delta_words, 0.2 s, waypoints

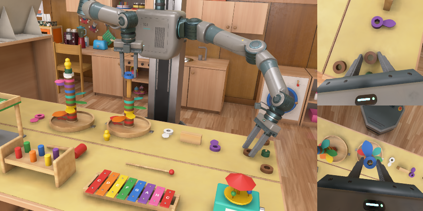R -127 351 1281, 1 99 14, 99 1 -11, 48. L 433 619 1061, -42 91 -4, -11 0 99, 59. Base. Camera 639, 2 37 93, 100 -4 0

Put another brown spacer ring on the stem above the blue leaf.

R down 30 tipaway 0 close 10 L down 2 tipaway 0 close 40 B500500500
